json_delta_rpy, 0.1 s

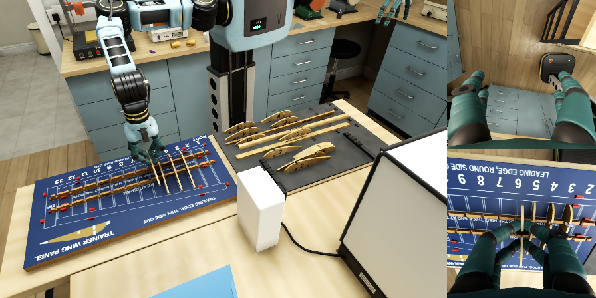R 315 -581 947, 0 0 -100, 11 99 0, 0, tips 19 -6 130, 19 9 130, -19 8 131, -19 -7 131. L 303 505 1111, 0 0 -100, 0 -100 0, 112, tips 19 66 131, 19 -66 131, -19 -66 131, -19 66 131. Base. Camera 931 -715 1482, -64 40 -66, 55 83 -3

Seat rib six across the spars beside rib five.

{"right": {"position": {"x": -0.6, "y": -2.5, "z": -4.5}, "rotation": {"roll": 0.3, "pitch": -0.1, "yaw": -0.5}}}
